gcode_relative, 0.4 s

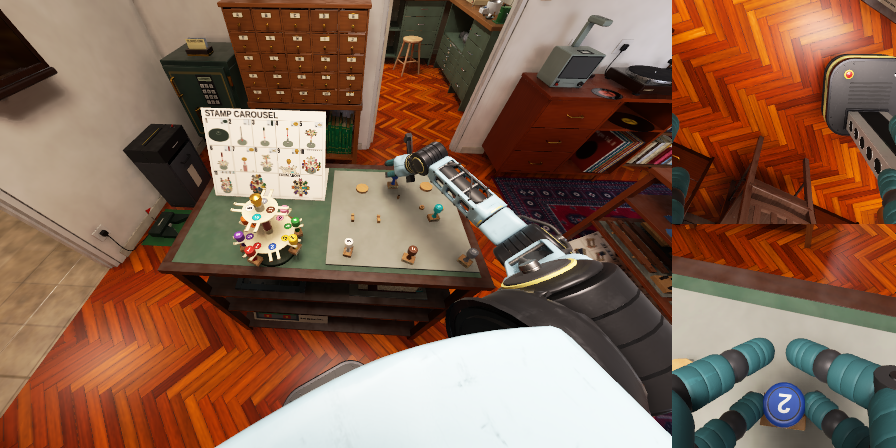R 601 -502 110, 68 -19 -70, -26 -96 0, 5, tips 19 -13 128, 19 9 127, -19 18 131, -19 -18 131. L 292 448 399, 0 0 -100, 0 -100 0, 112, tips 19 66 131, 19 -66 131, -19 -66 131, -19 66 131. Base. Head -26 52. Camera 119 -33 622, 55 -27 -79, -44 -90 0

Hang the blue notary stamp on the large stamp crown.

T1 G91 G1 X-21.1 Y115.3 Z3.9 A0.0 B0.2 C3.4 S5.5
T2 G91 G1 X0.0 Y0.4 Z-0.1
